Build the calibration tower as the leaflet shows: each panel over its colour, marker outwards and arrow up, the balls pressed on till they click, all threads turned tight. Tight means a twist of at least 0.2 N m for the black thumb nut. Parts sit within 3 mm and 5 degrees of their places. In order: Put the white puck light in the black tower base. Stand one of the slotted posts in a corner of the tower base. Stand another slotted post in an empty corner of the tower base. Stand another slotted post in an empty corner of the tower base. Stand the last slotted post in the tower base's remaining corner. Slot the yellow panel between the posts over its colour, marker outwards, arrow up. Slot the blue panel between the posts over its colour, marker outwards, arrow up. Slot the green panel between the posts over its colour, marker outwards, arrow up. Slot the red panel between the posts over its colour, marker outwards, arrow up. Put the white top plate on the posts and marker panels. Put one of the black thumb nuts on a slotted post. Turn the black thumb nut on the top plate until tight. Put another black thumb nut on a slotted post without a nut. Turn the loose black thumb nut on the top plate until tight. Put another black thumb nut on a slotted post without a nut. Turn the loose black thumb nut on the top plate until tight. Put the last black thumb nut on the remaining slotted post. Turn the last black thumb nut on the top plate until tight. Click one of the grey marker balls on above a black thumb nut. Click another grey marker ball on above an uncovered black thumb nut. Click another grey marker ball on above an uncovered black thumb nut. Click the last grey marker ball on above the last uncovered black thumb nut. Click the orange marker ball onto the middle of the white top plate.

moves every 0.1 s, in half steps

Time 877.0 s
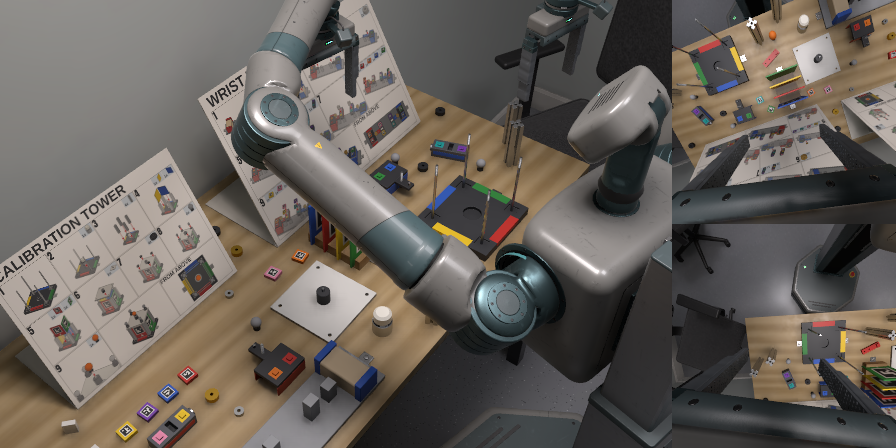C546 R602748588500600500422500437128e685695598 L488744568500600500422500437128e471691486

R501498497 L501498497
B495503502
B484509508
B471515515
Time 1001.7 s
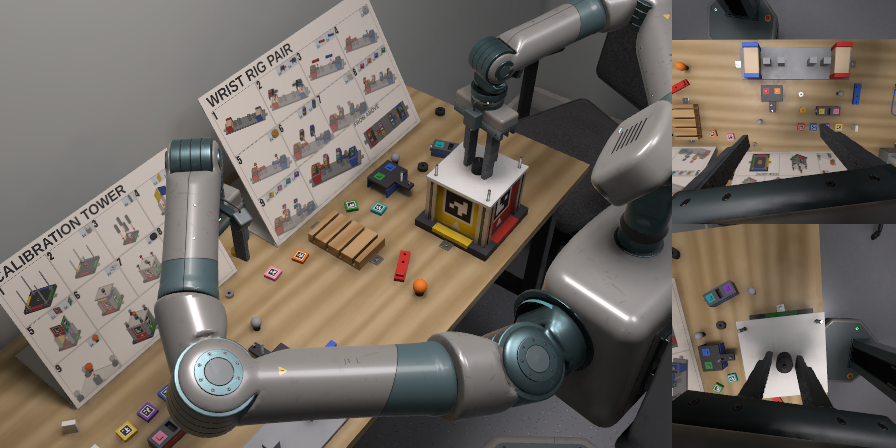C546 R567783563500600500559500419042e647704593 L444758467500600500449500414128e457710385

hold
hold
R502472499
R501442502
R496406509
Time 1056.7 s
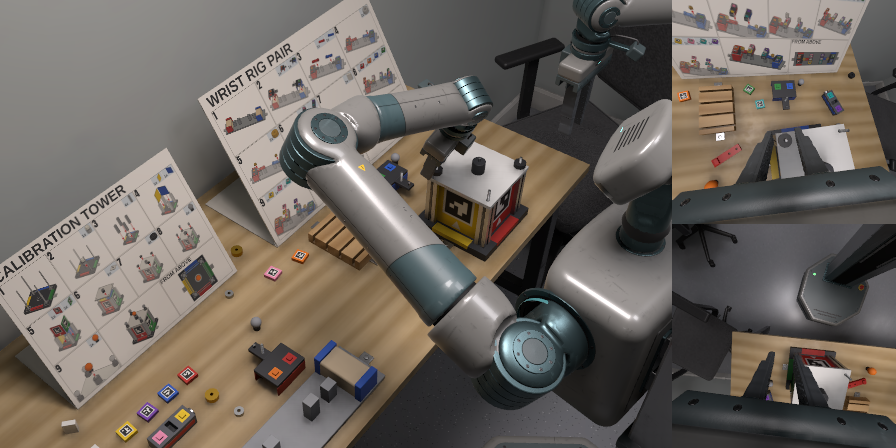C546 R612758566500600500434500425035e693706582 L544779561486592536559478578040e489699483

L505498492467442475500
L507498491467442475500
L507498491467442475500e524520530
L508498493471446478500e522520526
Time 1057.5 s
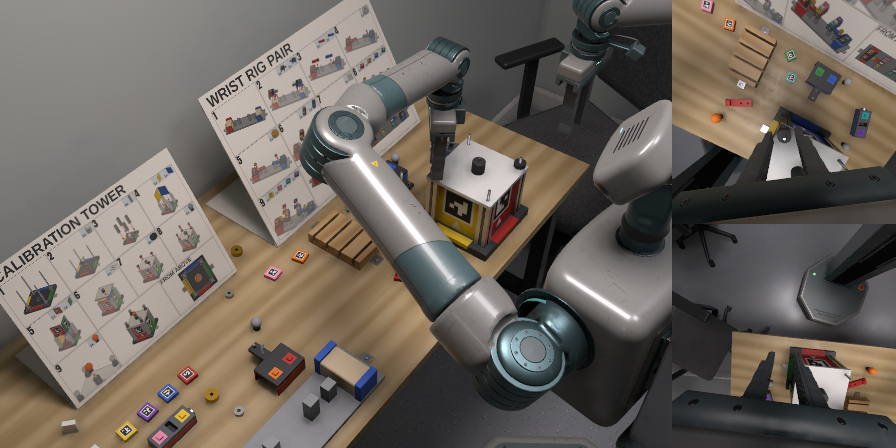C546 R612758566500600500434500425035e693706582 L545780560500600500505500600040e495705492

hold
hold
hold
L501500497500500500473
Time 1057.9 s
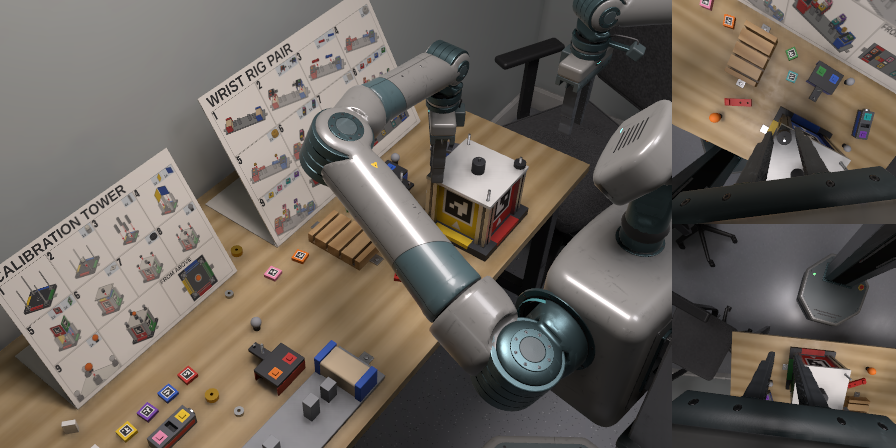C546 R612758566500600500434500425035e693706582 L546782560500600500505500600040e495706492

hold
hold
L500498496
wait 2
L500498496500544500500
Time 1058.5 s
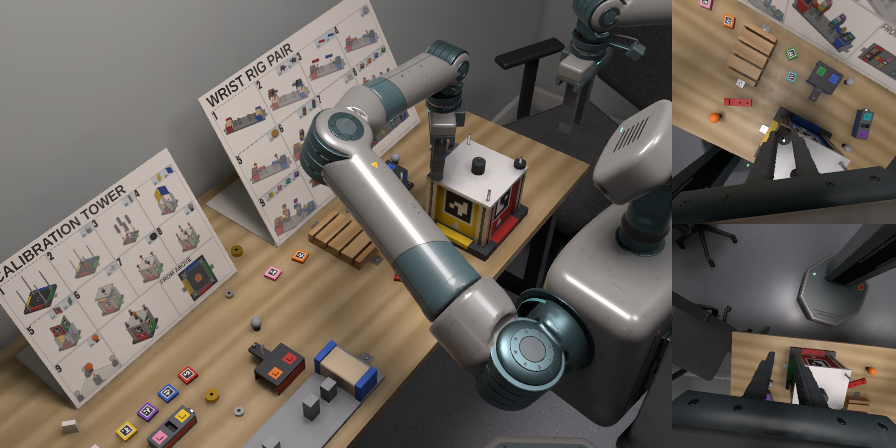C546 R612758566500600500434500425035e693706582 L546782560500600500505500600024e495706492

L500498496500590500500e493524504
L500498496500624500500
L500498496500636500500e494528506
L500498496500640500500
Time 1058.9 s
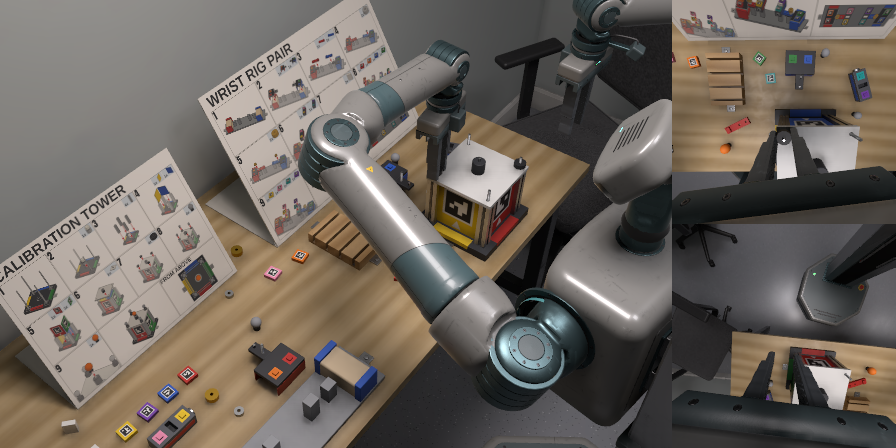C546 R612758566500600500434500425035e693706582 L546782560500600500560500580024e494710492

L500498496500640500500e496524505
L500498496500640500500
L500498496500640500500
L500498496500640500500e496528505
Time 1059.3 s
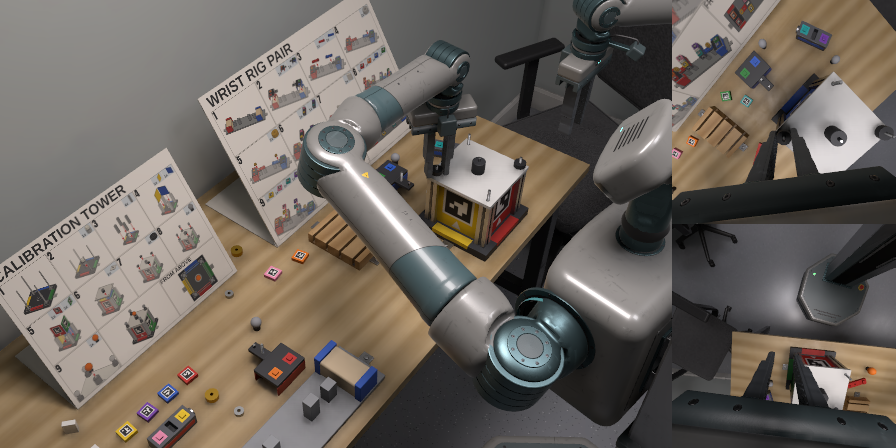C546 R612758566500600500434500425035e693706582 L546782560500600500599500511024e493714493

L500498496500632500500
L500498496500594500500
hold
hold
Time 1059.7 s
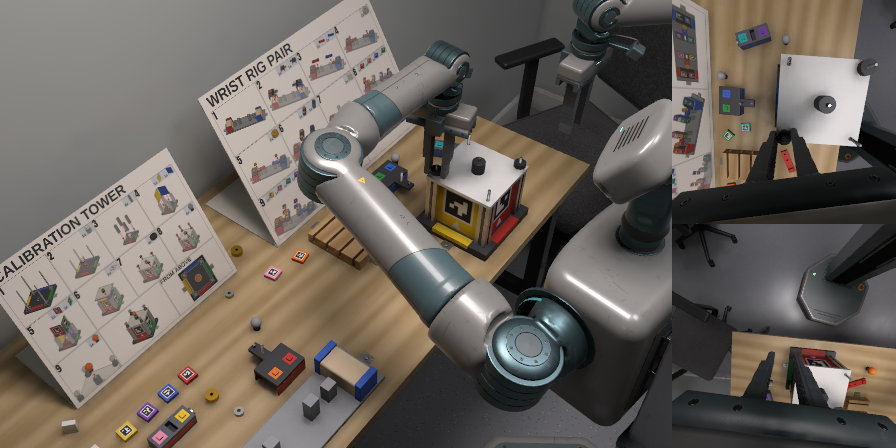C546 R612758566500600500434500425035e693706582 L546782560500600500589500455024e492717493

hold
hold
L500498496500500500500
hold
hold
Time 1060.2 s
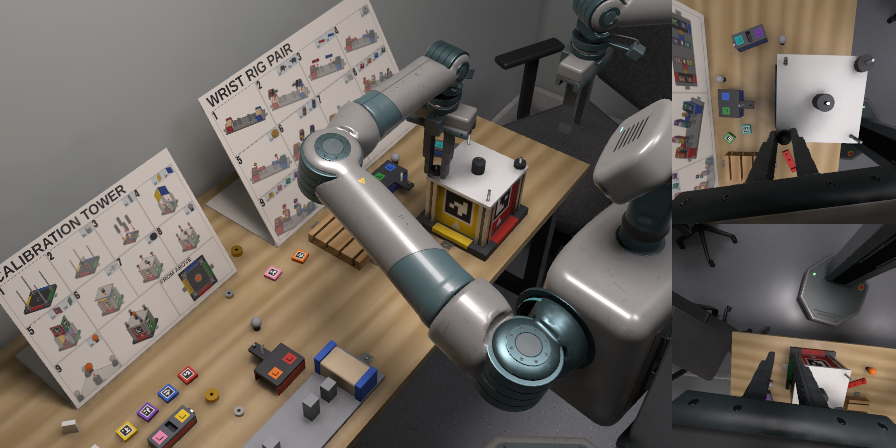C546 R612758566500600500434500425035e693706582 L546782560500600500587500451024e492717493

L500498496500452500510e504488500
L500498496500406500500
L501498497500370500500
L499498498500360500500e506480499
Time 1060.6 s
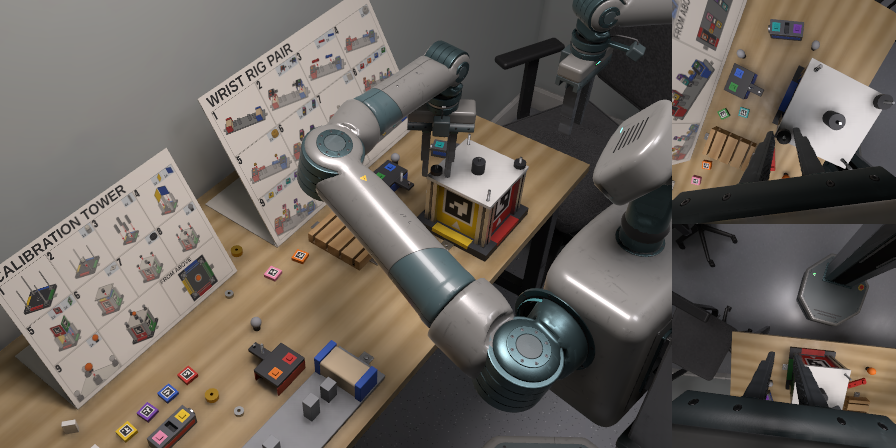C546 R612758566500600500434500425035e693706582 L545782560500600500600500501034e493715493

L501498497500356500500
L499498498500356500500e508472498
L501498497502354499500
L501496497500354500500
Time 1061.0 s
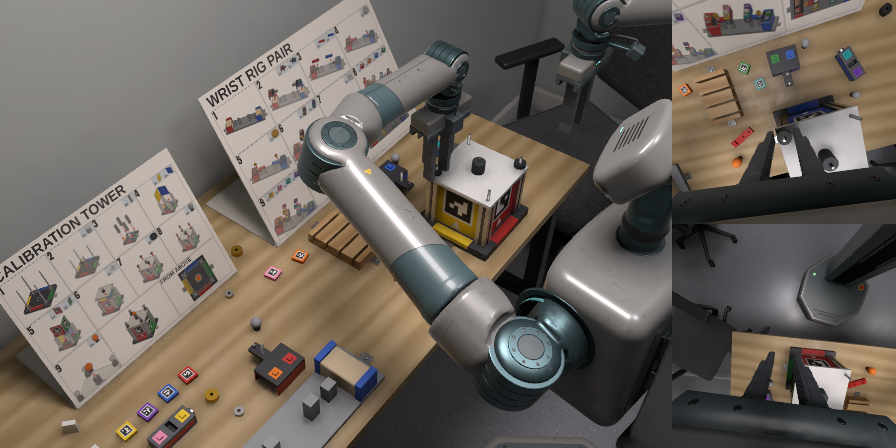C546 R612758566500600500434500425035e693706582 L545782560500600500566500575034e494711492

L501498497500356500500e511474498
L499498498500356500500
L499498498500356500500e514466496
L500496496500356500500
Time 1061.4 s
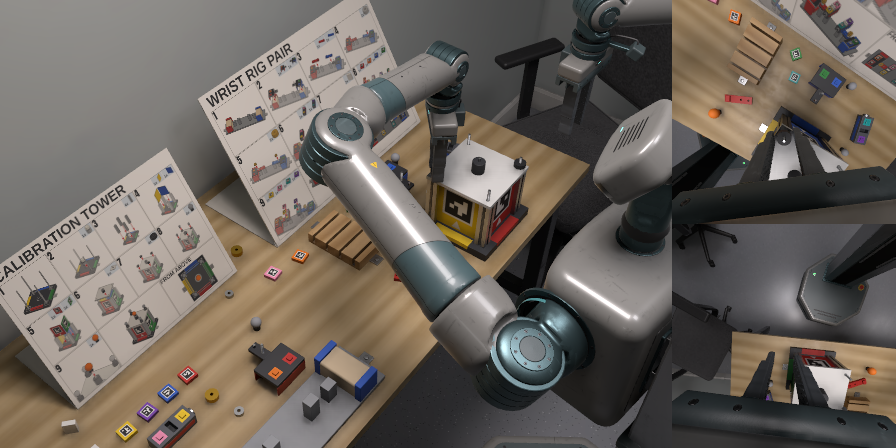C546 R612758566500600500434500425035e693706582 L545782560500600500498500600034e495706492

L500496496500356500500e517464497
L500498496500354500500
L499498498500354500500e520464498
L501498497500356500500
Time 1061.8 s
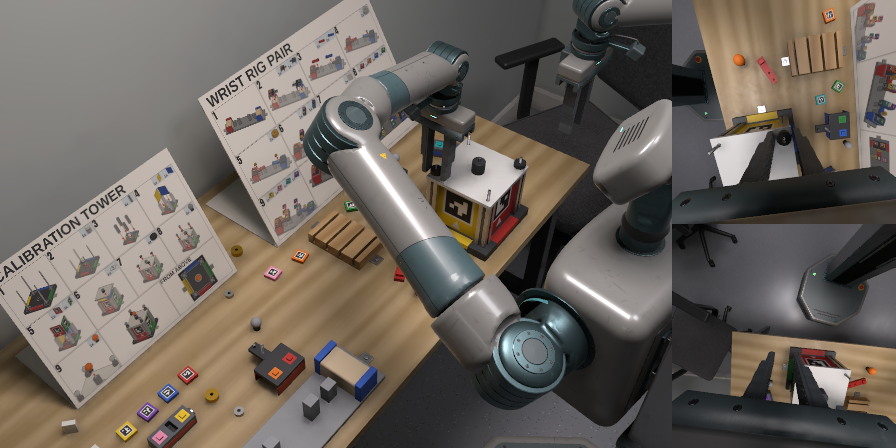C546 R612758566500600500434500425035e693706582 L545782560500600500417500556034e498699491

L501498497500356500500e525462499
L501498497500356500500
L499498498500356500500e531458498
L499498498500354500500
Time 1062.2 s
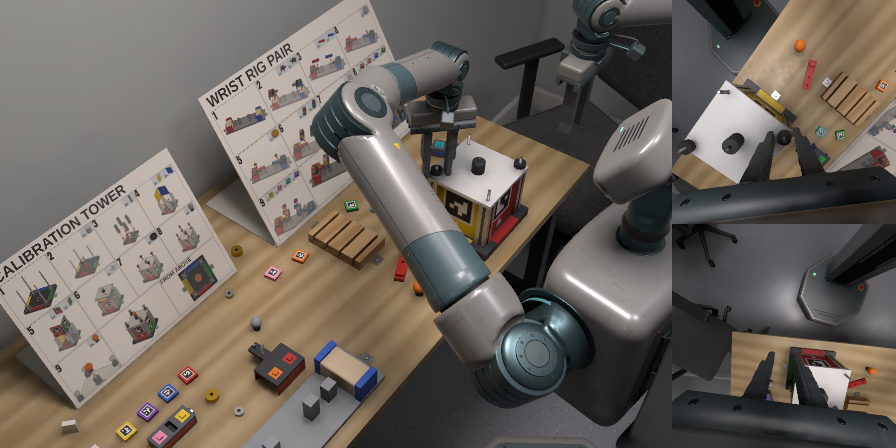C546 R612758566500600500434500425035e693706582 L545782560500600500403500476034e502692490

L498496497500354500500e536458498
L500496496500356500500
L501496497500356500500e543456498
L501498497502356499500
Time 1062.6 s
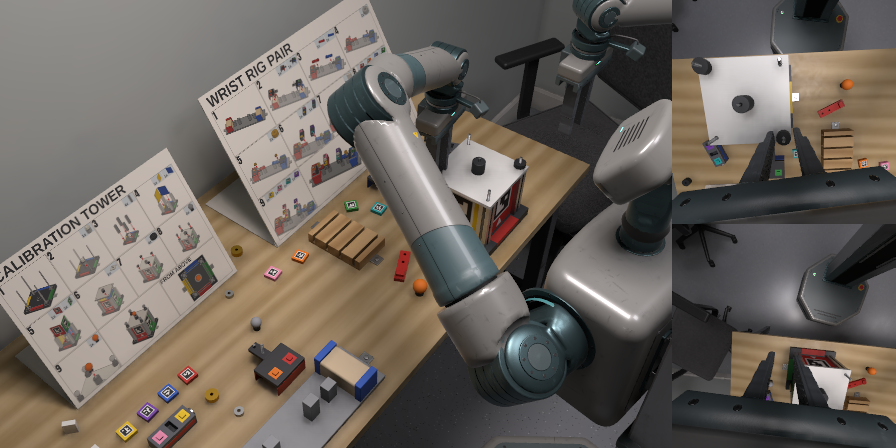C546 R612758566500600500434500425035e693706582 L545782560500600500454500411034e508685489

L499498498502356499500e553456499
L501498497500370500479
L499496498500448500500e502504503
L500496496500540500500
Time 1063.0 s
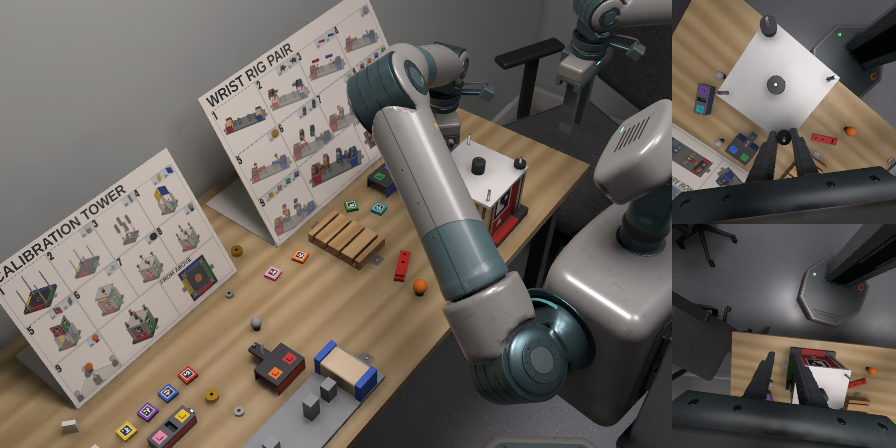C546 R612758566500600500434500425035e693706582 L545782560500600500509500400024e515679489

L500496496502606499500
L500496496500636500500e451554508
L500496496500644500500
L500496496500644500500e461552509
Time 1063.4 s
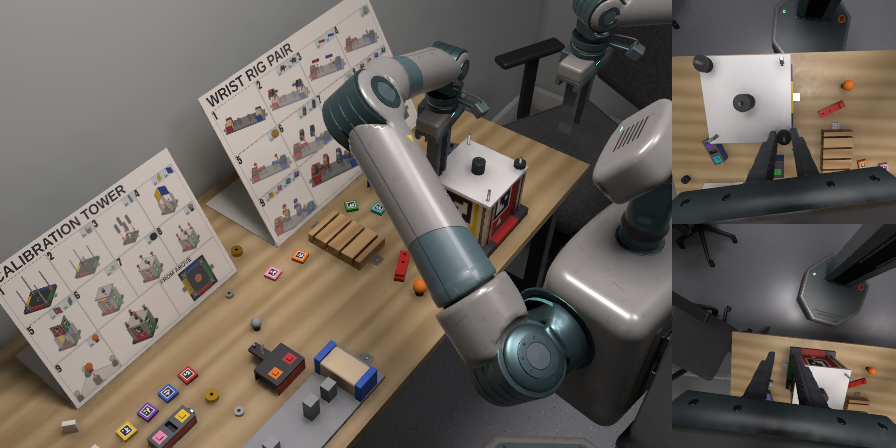C546 R612758566500600500434500425035e693706582 L545782560500600500438500422024e506687489

L500496496500644500500
L500496496500644500500e470550508
L500496496500644500500
L500496496500644500500e477546509
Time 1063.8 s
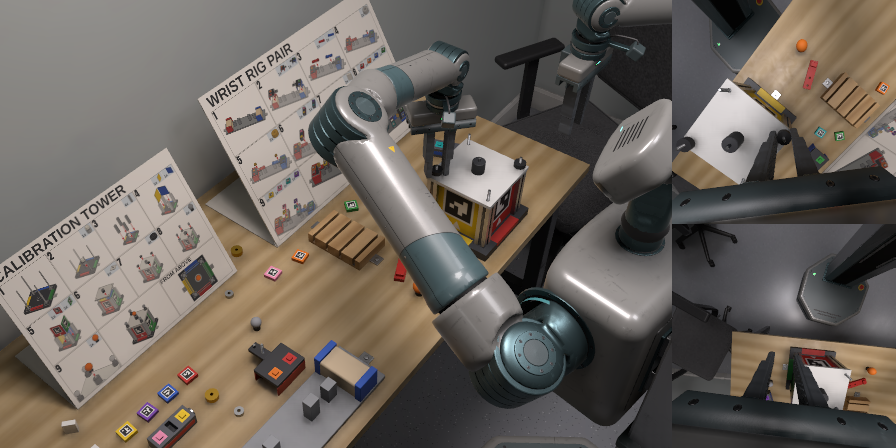C546 R612758566500600500434500425035e693706582 L546782560500600500400500494024e500695490

L500496496500646500500
L500496496500646500500e483540507
L500496496500644500500
L500496496500644500500e488538507
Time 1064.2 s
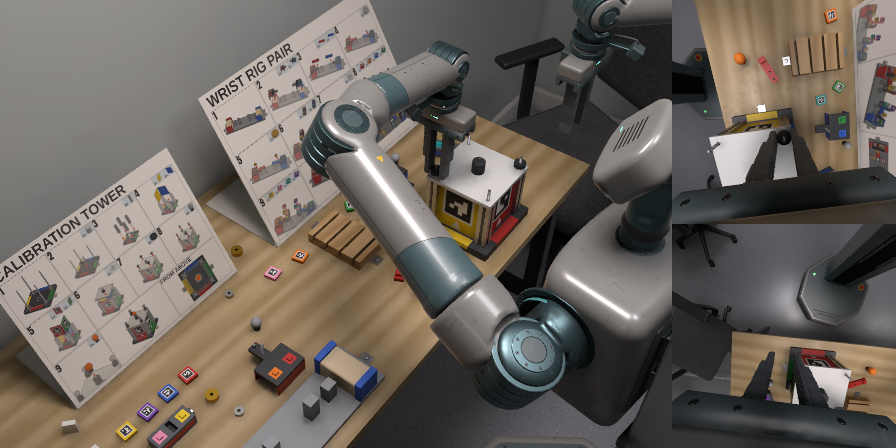C546 R612758566500600500434500425035e693706582 L546782560500600500429500571024e497702491

L500496496500644500500
L500496496500646500500e491536508
L500496496500644500500
L498496497500644500500e492532507
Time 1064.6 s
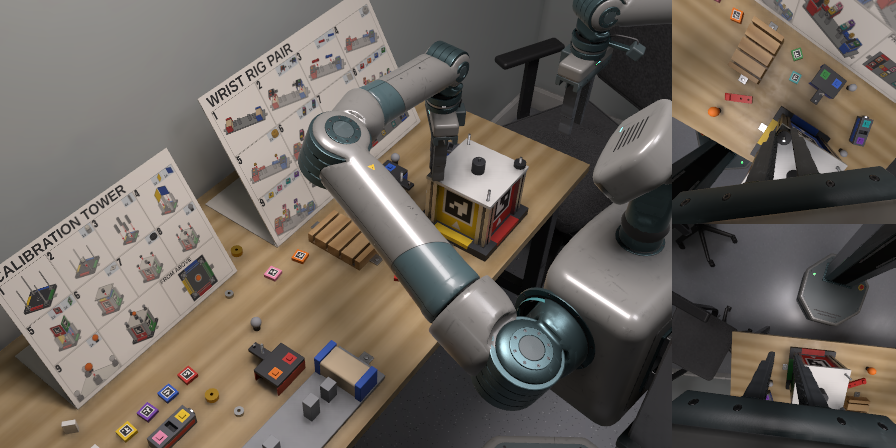C546 R612758566500600500434500425035e693706582 L546782560500600500506500600024e495708492

L498496497500644500500
L498496497500646500500e497526506
L498496497500646500500
L498496497500644500500
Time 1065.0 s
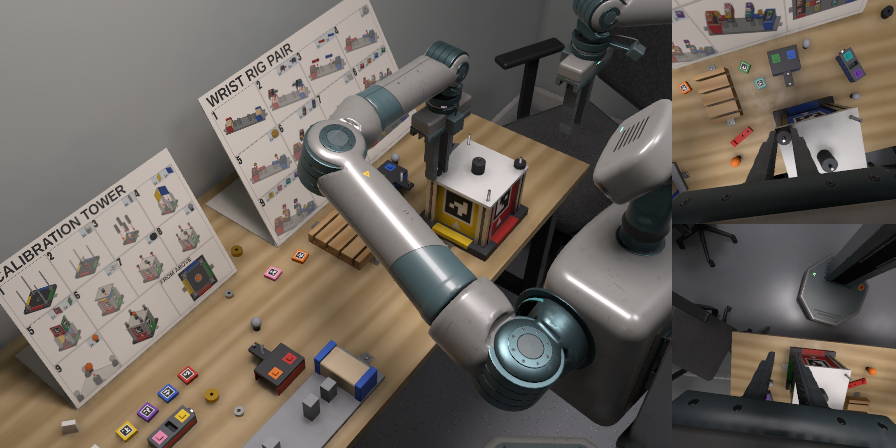C546 R612758566500600500434500425035e693706582 L546782560500600500579500561024e493712493

L498496497500644500500e496528505
L498496497500644500500
L500496496500646500500e501518506
L500496496500638500500
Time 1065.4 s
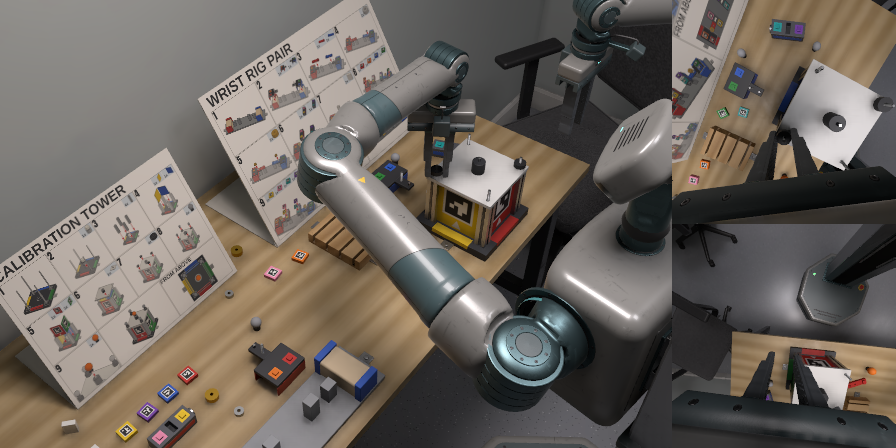C546 R612758566500600500434500425035e693706582 L546782560500600500600500492024e492717493

L500496496500598500500
L500496496500552500500
hold
hold
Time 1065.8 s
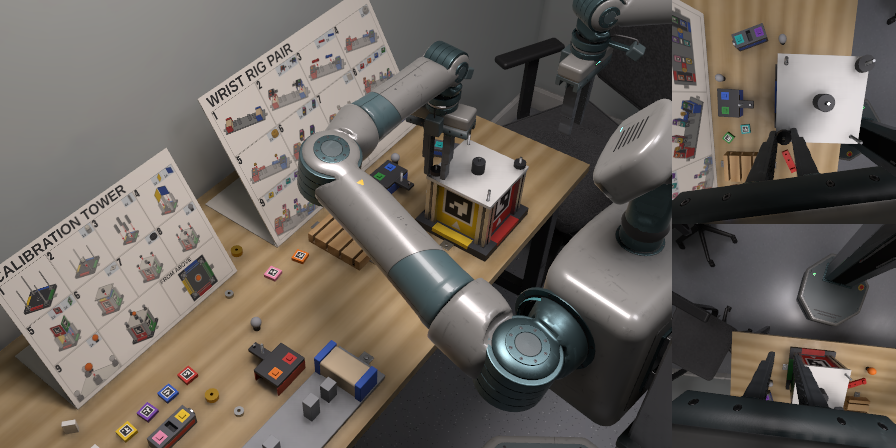C546 R612758566500600500434500425035e693706582 L545782560500600500587500451024e492719494

hold
hold
L500496496500454500510
L500496496500406500500e504486500
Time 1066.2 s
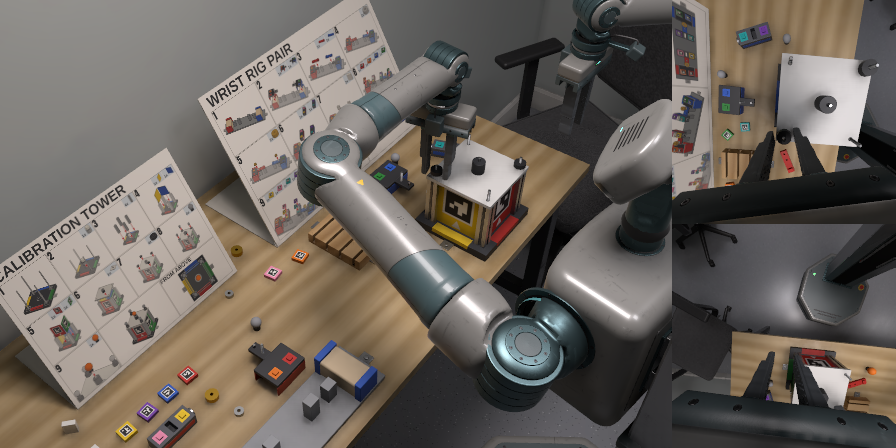C546 R612758566500600500434500425035e693706582 L545782560500600500593500463034e492718493

L501496497500370500500
L502498499500358500500e507480500
L502498499500356500500
L501498497500356500500e509472499
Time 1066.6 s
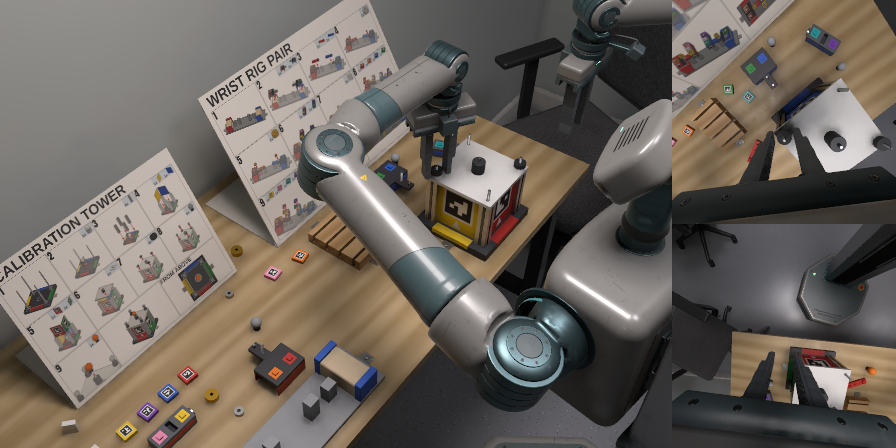C546 R612758566500600500434500425035e693706582 L545782560500600500591500542034e493715493

L500498496500356500500
L500498496500356500500
L501498497500356500500e511472498
L501498497500356500500
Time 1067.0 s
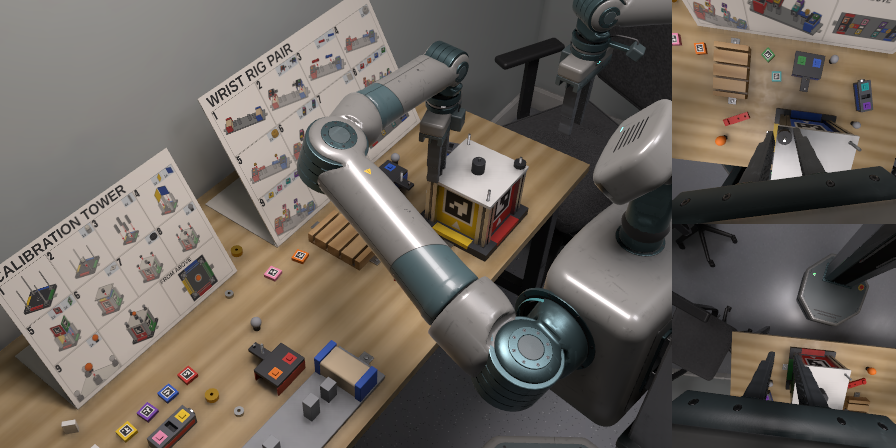C546 R612758566500600500434500425035e693706582 L545782560500600500529500596034e494710492

L499496498500356500500
L501498497500354500500e513472499
L498498497500354500500
L501498497500354500500e517464497
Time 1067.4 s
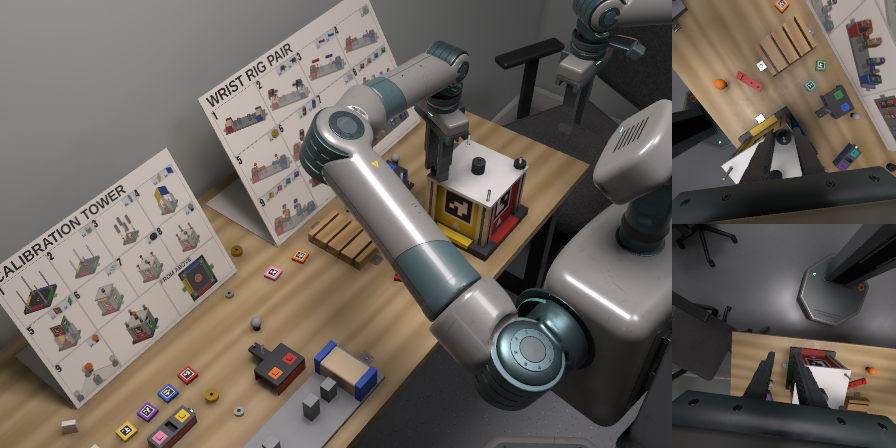C546 R612758566500600500434500425035e693706582 L546782560500600500457500590034e496705492

L500498496500356500500
L501496497500356500500
L501496497500356500500e520466498
L499498498500356500500
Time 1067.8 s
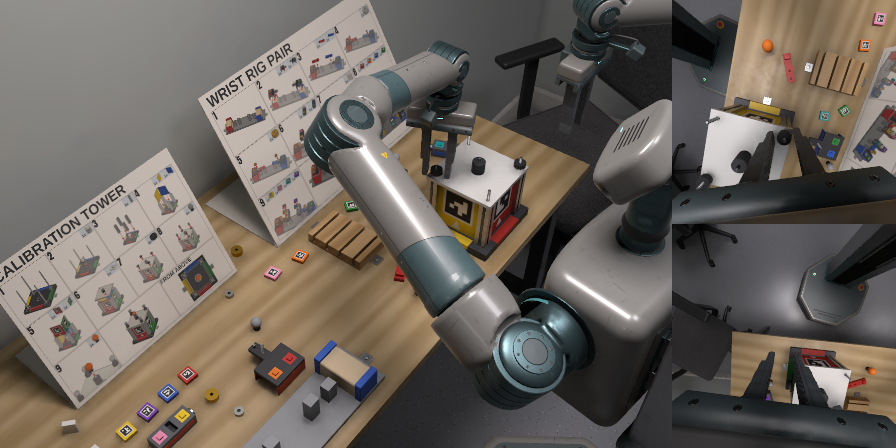C546 R612758566500600500434500425035e693706582 L546782560500600500402500517034e498699491

L499498498500356500500e526460496
L500498496500356500500
L501496497500354500500e530458496
L501496497502354499500e533458497
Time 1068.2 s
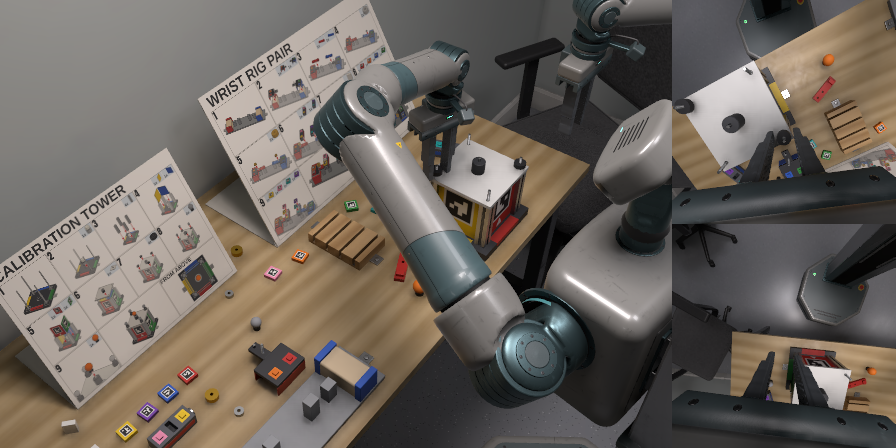C546 R612758566500600500434500425035e693706582 L546782560500600500422500438034e503692490

L499498498502356499500
L499498498502356499500e540456497
L498498497500356500500
L500496496500370500478
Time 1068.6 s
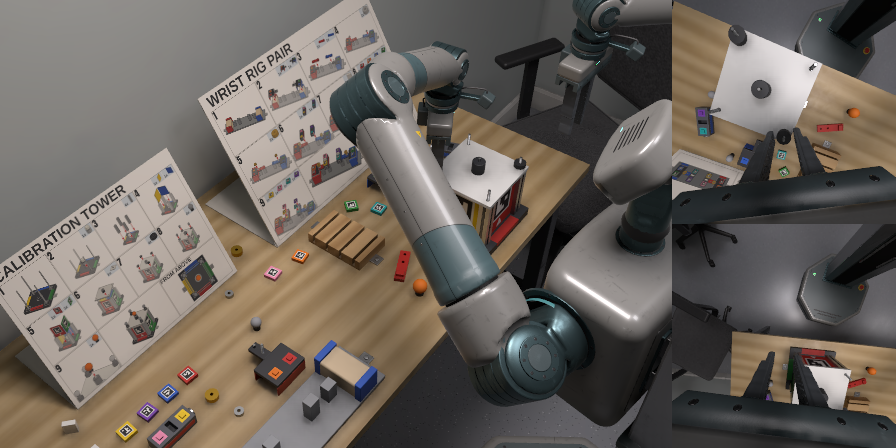C546 R612758566500600500434500425035e693706582 L545782560500600500494500400034e509684489

L501498497500450500500e517488502
L501498497502540499500
L500498496500606500500e466538506
L500498496500634500500
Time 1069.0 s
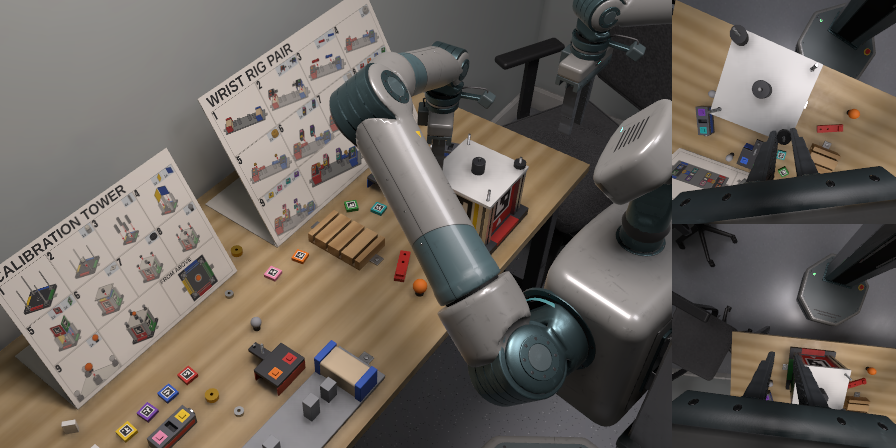C546 R611758566500600500434500425035e693706582 L545782560500600500476500403023e509684489

L500498496500642500500e461550509
L500498496500644500500
L500498496500646500500e468550509
L500498496500646500500
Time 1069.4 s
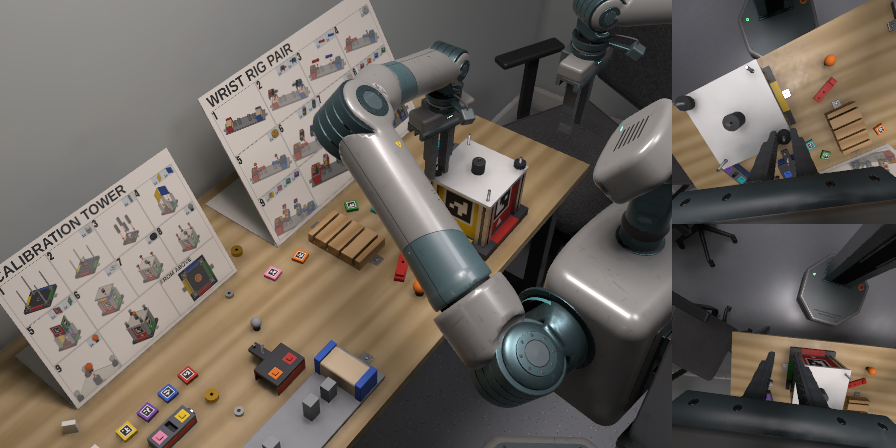C546 R612758566500600500434500425035e693706582 L545782560500600500411500454023e502691490

L500498496500646500500e475548508
L500498496500644500500
L500498496500644500500e482544508
L500498496500644500500
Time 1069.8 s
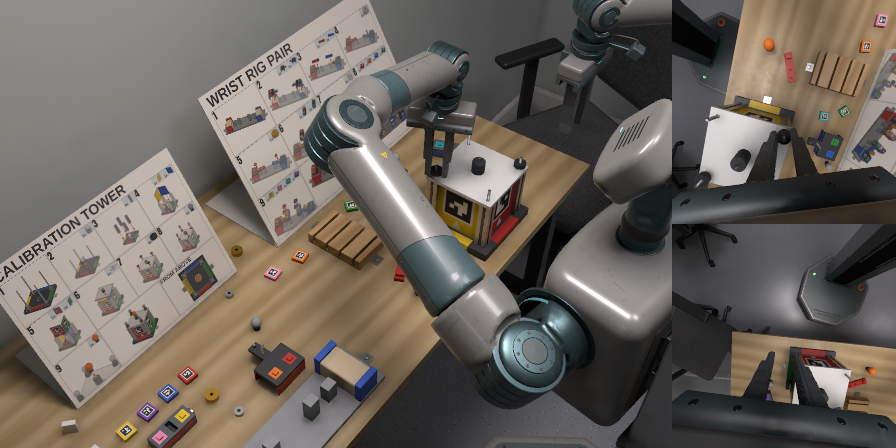C546 R612758566500600500434500425035e693706582 L546782560500600500407500536023e498699491

L500498496500644500500e486540508
L500498496500644500500
L500498496500644500500e488538507
L500498496500646500500
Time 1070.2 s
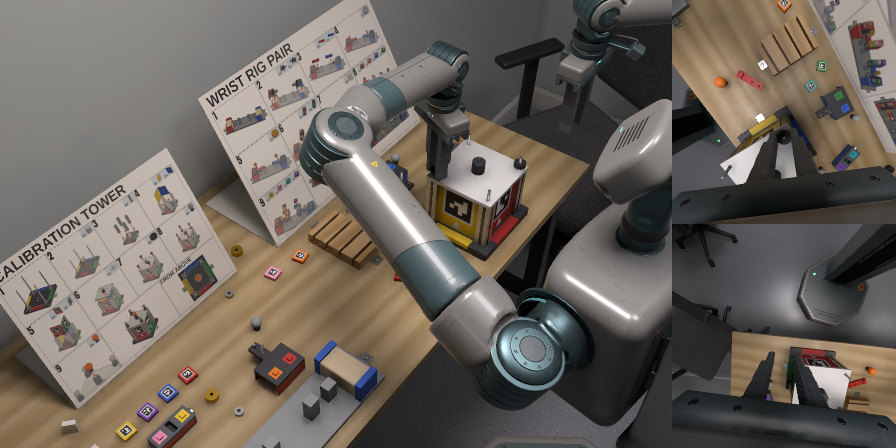C546 R612758566500600500434500425035e693706582 L546782560500600500455500589023e495705492

L498498497500646500500e493534509
L498498497500646500500
L498498497500644500500e495532508
L498498497500644500500
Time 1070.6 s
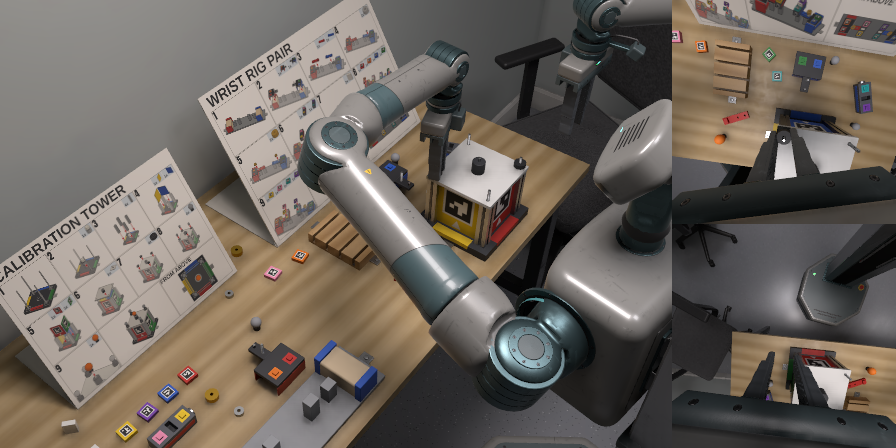C546 R612758566500600500434500425035e693706582 L546782560500600500547500588023e494711492

L498498497500644500500e497528506
L498498497500644500500
L498498497500644500500e499522505
L498496497500646500500
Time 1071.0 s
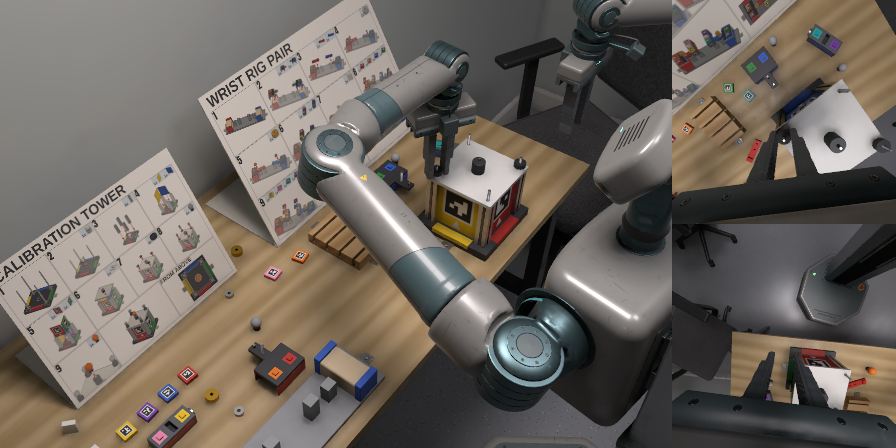C546 R612758566500600500434500425035e693706582 L546782560500600500597500524023e493715493

L498496497500646500500
L498496497502638499500e501518506
L501496497502598499500
hold
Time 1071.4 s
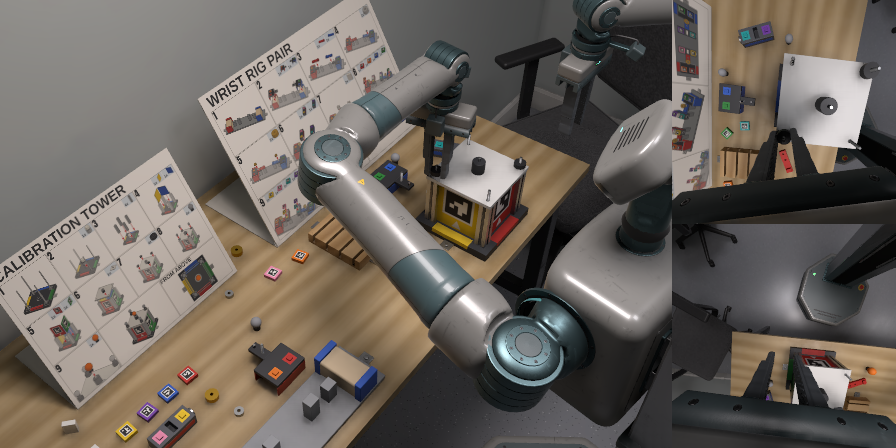C546 R612758566500600500434500425035e693706582 L545782560500600500591500458023e492718494

hold
hold
L501496497500502500500
hold
hold
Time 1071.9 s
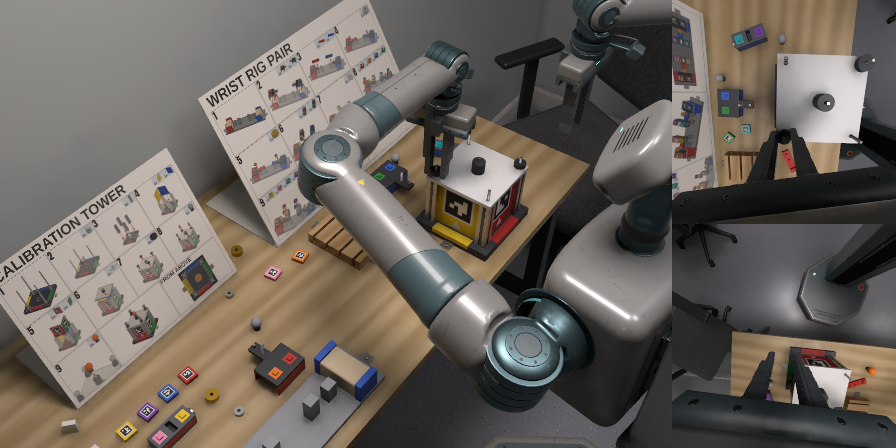C546 R611758566500600500434500425035e693706582 L545782560500600500587500451023e492718494

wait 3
L500496496
hold
hold
L500496496500452500511
L500496496500406500500
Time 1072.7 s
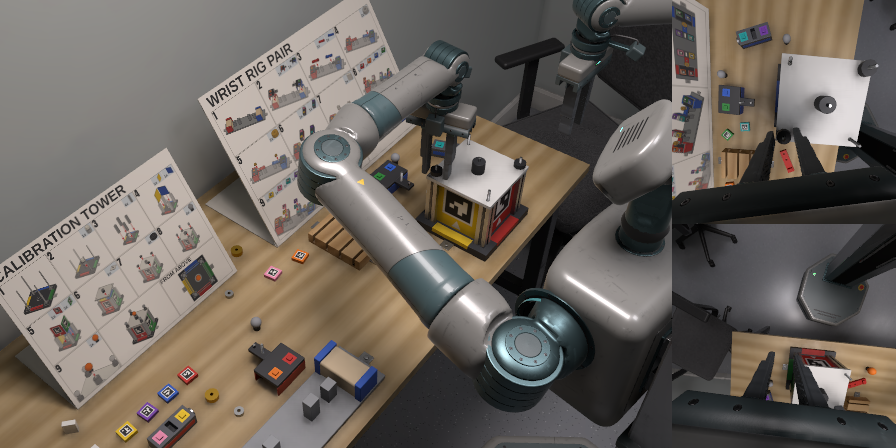C546 R612758566500600500434500425035e693706582 L546782560500600500590500456034e492718494

L501496497500372500500e504484500
L499498498500360500500
L499498498501356502500
L499498498501356502500e505478497
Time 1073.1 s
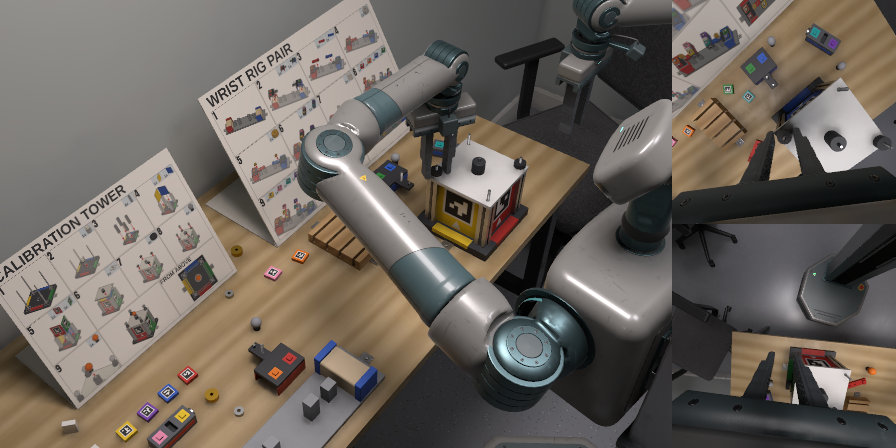C546 R612758566500600500434500425035e693706582 L545782560500600500591500542034e493715493

L501498497500356500500
L500498496500356500500e508474498
L500498496500354500500
L501496497500354500500e512466497
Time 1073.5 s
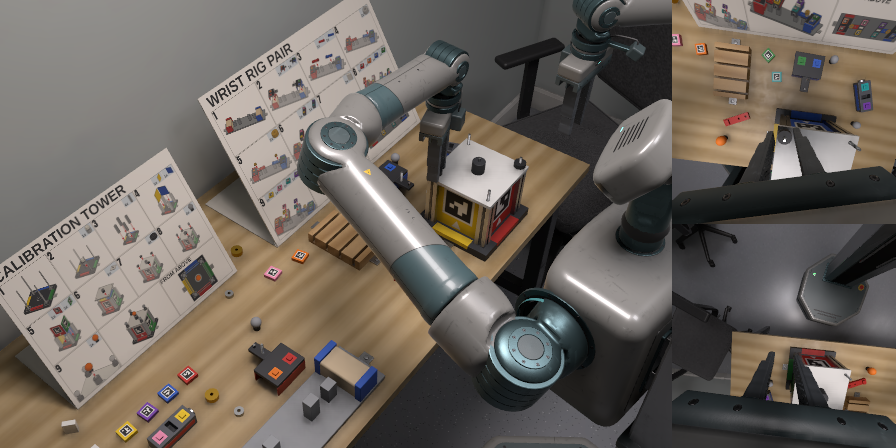C546 R612758566500600500434500425035e693706582 L545782560500600500539500592034e494711492

L501498497500354500500
L501496497500356500500
L501498497500356500500e512470497
L498498497500356500500
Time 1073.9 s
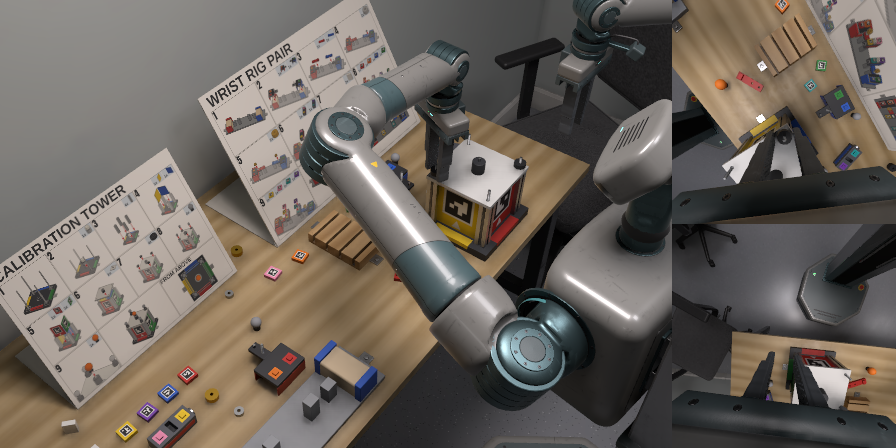C546 R612758566500600500434500425035e693706582 L546782560500600500448500585034e495705492

L499498498500356500500e517466497
L501496497500356500500
L500498496500354500500e520464498
L501496497500354500500
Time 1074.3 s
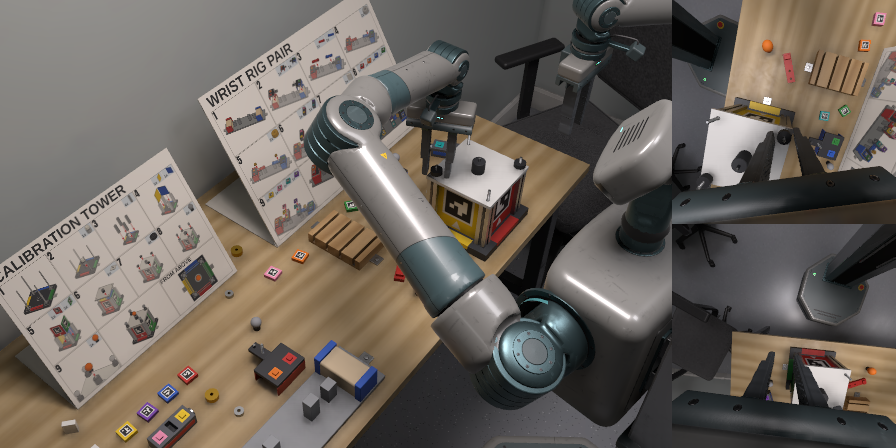C546 R612758566500600500434500425035e693706582 L546782560500600500402500517034e498699491

L500498496500356500500e524460497
L501498497500356500500
L499498498500356500500e530458496
L499498498500356500500
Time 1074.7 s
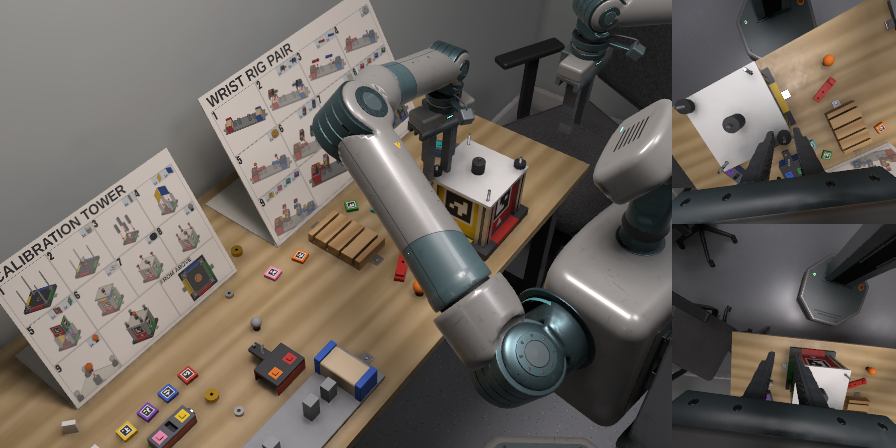C546 R612758566500600500434500425035e693706582 L546782560500600500422500438034e502692490

L499496498500356500500e535458496
L501496497500356500500
L500498496502354499500e543456498
L498498497502370499479
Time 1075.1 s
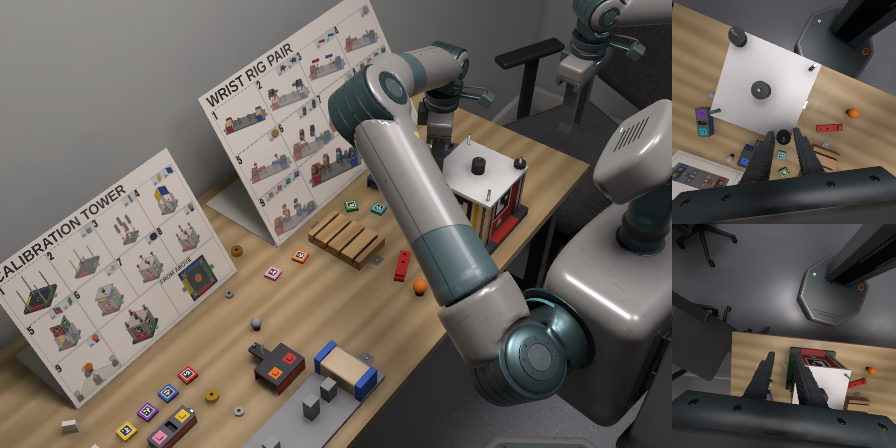C546 R612758566500600500434500425035e693706582 L546782560500600500494500400034e508684489

L498498497500448500500
L500496496500540500500e489516504
L500496496500606500500
L500496496500634500500
